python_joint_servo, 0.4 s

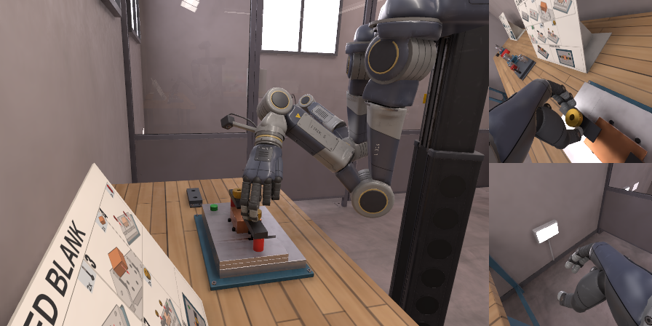R joints 92 18 -40 98 52 -78 4, 423 -442 937, 36 50 -79, 82 -58 0, 42, tips 15 18 124, 24 75 125, 6 75 125, -10 40 66, -21 39 59. L joints -47 9 46 119 -49 -114 64, 347 306 935, 1 0 -100, -3 -100 0, 38, tips 15 -21 124, 24 -73 125, 6 -74 125, -10 -40 66, -21 -39 59. Torso joints 631. Base. Camera 252 925 1212, 18 -95 -27, -98 -19 3
right.servo_j([1.599, 0.320, -0.695, 1.714, 0.904, -1.365, 0.062])
right.gripper.move(0.042)
right.move_thumb(0.015, 0.018, 0.124)
right.move_index(0.024, 0.075, 0.125)
right.move_middle(0.006, 0.075, 0.125)
right.move_ring(-0.010, 0.040, 0.066)
right.move_little(-0.021, 0.039, 0.059)
left.servo_j([-0.815, 0.152, 0.802, 2.086, -0.849, -1.992, 1.116])
left.gripper.move(0.038)
left.move_thumb(0.015, -0.021, 0.124)
left.move_index(0.024, -0.073, 0.125)
left.move_middle(0.006, -0.074, 0.125)
left.move_ring(-0.010, -0.040, 0.066)
left.move_little(-0.021, -0.039, 0.059)
torso.move(0.631)
base.move(0.000, 0.000, 0.000)

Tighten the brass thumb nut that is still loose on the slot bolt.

right.servo_j([1.600, 0.321, -0.694, 1.714, 0.905, -1.367, 0.063])
right.move_index(0.023, 0.076, 0.125)
right.move_ring(-0.010, 0.040, 0.065)
right.move_little(-0.022, 0.039, 0.059)
left.servo_j([-0.828, 0.184, 0.822, 2.057, -0.891, -2.011, 1.135])
left.move_thumb(0.015, -0.020, 0.124)
left.move_ring(-0.010, -0.040, 0.065)
left.move_little(-0.021, -0.040, 0.059)
